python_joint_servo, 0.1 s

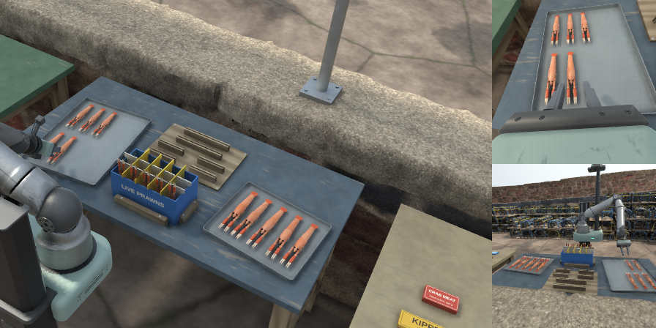R joints -97 58 -44 119 34 -11 35, 417 400 80, 72 12 -68, 15 -99 -2, 36. Torso joints 581. Base. Camera -639 -761 1401, 69 27 -67, 45 -88 11
arm.servo_j([-1.694, 1.017, -0.774, 2.074, 0.590, -0.196, 0.606])
arm.gripper.move(0.036)
torso.move(0.581)
base.move(0.000, 0.000, 0.000)

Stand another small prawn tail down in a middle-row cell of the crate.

arm.servo_j([-1.765, 1.131, -0.823, 2.031, 0.677, -0.174, 0.631])
